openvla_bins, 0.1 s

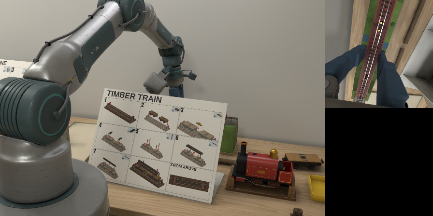R 57 10 1420, 11 95 29, -32 31 -89, 33. Base. Camera 1439, 1 -94 -33

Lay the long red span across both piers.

128 130 129 128 128 128 1 128 128 128
